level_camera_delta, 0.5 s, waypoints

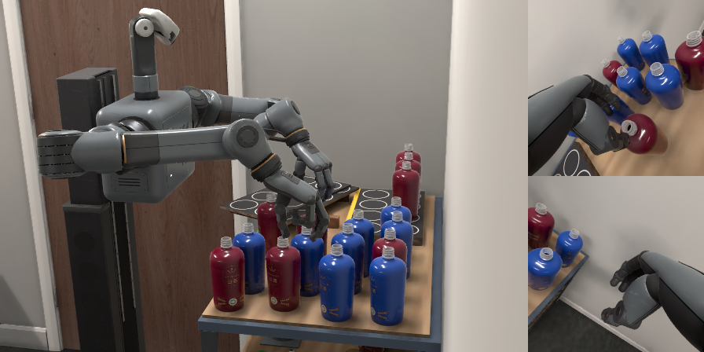R 56 527 1338, 0 100 0, 98 0 -21, 40, tips 17 18 124, 26 75 125, 6 75 124, -13 40 67. L 106 588 1747, 0 100 0, -73 0 68, 41, tips 17 -18 123, 26 -75 124, 6 -75 125, -13 -40 67. Base. Camera 803, -1 29 96, 100 3 0

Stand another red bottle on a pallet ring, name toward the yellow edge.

R500500500t500500500i500500500m500500500r500500501 L500519501500500500493t500496501i500504501m500505500r500500499 B500500500
